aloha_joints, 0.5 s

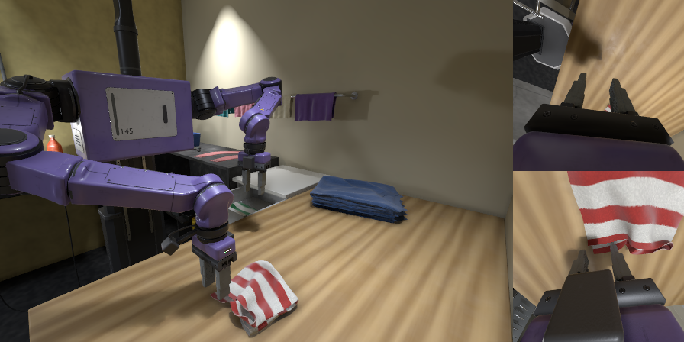R joints 70 19 87 77 -82 -90 -3, 536 -45 850, 3 0 -100, 100 0 3, 44. L joints 119 60 48 129 -66 -81 12, 397 219 976, 0 0 -100, 97 26 0, 44. Torso joints 829. Base. Camera 900 -298 1230, -67 70 -26, 72 69 1
[2.079, 1.045, 0.839, 2.254, -1.153, -1.412, 0.212, 0.47, 1.223, 0.329, 1.517, 1.337, -1.428, -1.573, -0.045, 0.46, 0.829, 0.000, 0.000, 0.000]

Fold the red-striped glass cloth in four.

[2.078, 1.045, 0.839, 2.252, -1.152, -1.412, 0.210, 0.47, 1.201, 0.311, 1.498, 1.298, -1.457, -1.527, -0.072, 0.46, 0.829, 0.000, 0.000, 0.000]
